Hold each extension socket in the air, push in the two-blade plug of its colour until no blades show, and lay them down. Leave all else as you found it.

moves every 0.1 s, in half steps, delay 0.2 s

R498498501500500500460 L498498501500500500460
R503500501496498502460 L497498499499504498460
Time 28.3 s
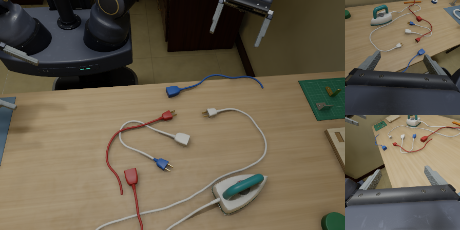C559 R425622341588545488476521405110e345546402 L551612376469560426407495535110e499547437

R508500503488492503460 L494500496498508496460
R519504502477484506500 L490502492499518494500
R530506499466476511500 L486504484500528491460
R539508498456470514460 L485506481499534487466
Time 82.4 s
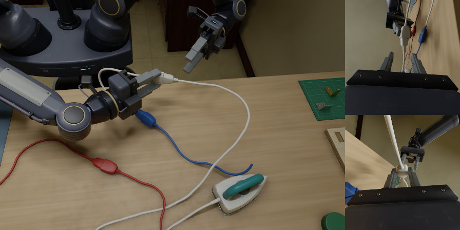C559 R502626352575518564505403522029e390593348 L521623361444519419502598522045e508552434

R491516489464504508500 L506498504538500496500
R490516487464506508500 L506498504536502497500
R490516487462506508500 L506498504536502497500
R491516489464506508500 L506498504536500497500
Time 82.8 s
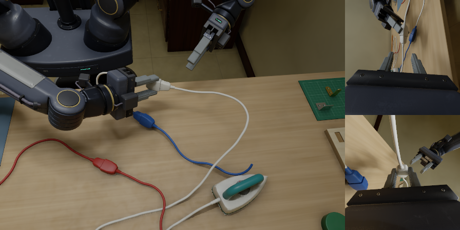C559 R500630350575539553512412547029e388584352 L523623362444542428504588548045e503549435

R491514489464506508500 L505496506538500496500
R490514487464504508500 L506496508538500496500
R489514485464504508500 L508496507538500496500
R489514485464506508500 L507498506536500497500
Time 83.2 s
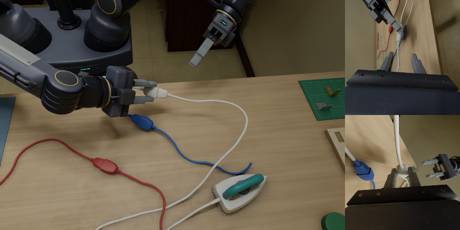C559 R499634347574555537519429568029e388576357 L525623363445561443507571570045e501548435

R490514487464506508500 L505496506536502497500
R490512487464504508500 L506494508536502497500
R489512485464506508500 L506494508536500497500
R489512485464506508500 L506496508535500495500
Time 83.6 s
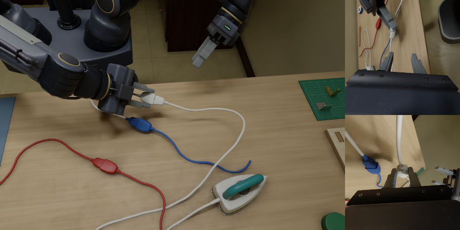C559 R497638343572567518525450583029e388569363 L527622364446575462509550586045e503549433

R489512485464506508500 L506494508535500495500
R489510485464506508500 L506494508536500497500
R490510487464504508500 L506492508536502497500
R493512494468504508500 L506492508532502498500
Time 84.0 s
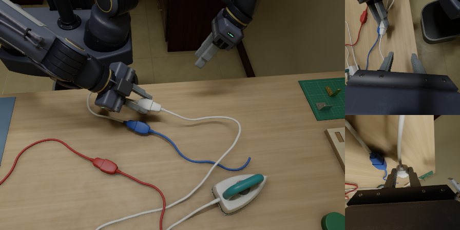C559 R495641340568573497531475592029e391562372 L529621365449584483510525596045e506551428

R497518503474504505500 L503494507528500498500
R503526521482504504500 L502496505519500498500
R508532536
R510530537
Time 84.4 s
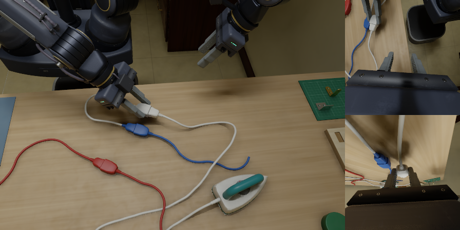C559 R494644339564574479535497594029e398558381 L530620367450587503510502599045e509553423

R510526531 L496498502500500500500
R505516520
R501508511498500501521
R498502505 L499498503
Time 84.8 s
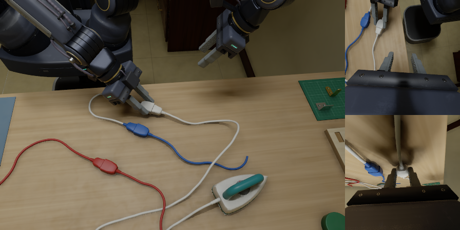C559 R497651346563574477535499594029e403559385 L530620367450587505510500599045e510554423

hold
hold
R498498501
hold
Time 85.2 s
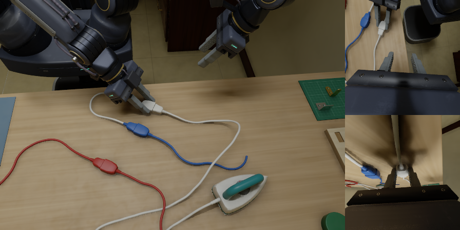C559 R497651347563574476535500594034e404559386 L530620367450587505510500599045e510554423

hold
hold
R495488502
R489474505
